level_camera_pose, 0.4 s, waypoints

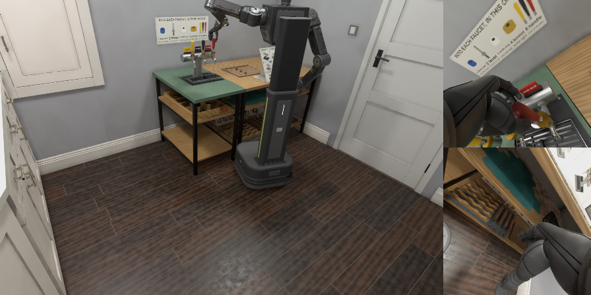R 684 855 2123, 20 98 -2, -41 10 91, 81, tips 13 -10 103, 18 89 104, 3 90 105, -11 90 102, -24 88 86. L -47 429 2340, 0 100 0, 76 0 -65, 37, tips 13 -14 105, 20 -64 105, 5 -64 105, -9 -34 55, -18 -33 50. Base. Camera 1515, 3 55 84, 100 -5 0
R671714781520598498459510591081t500500500i500500500m500500500r500500500l500500500 L488607835500600500576500435037t500500500i500500500m500500500r500500500l500500500 B500500500

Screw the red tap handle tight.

R671714781519598499460509591081 L488608834500600500576500435034t500498500i500502500m500502500r500500499 B500500501
